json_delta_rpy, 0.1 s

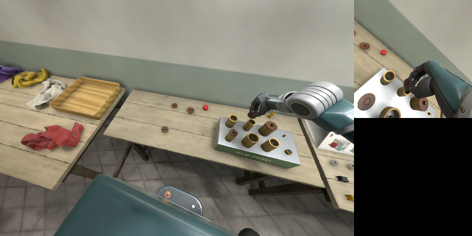R 534 -181 205, 0 1 -100, 97 22 0, 4, tips 15 37 124, 24 58 125, 6 54 125, -10 42 56, -22 41 51. Base. Camera 120 21 620, 53 21 -82, 36 -93 0

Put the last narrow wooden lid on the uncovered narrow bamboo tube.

{"arm": {"position": {"x": 0.2, "y": -2.3, "z": -0.8}, "rotation": {"roll": 0.1, "pitch": 0.0, "yaw": -0.2}, "grip": 0.00}}
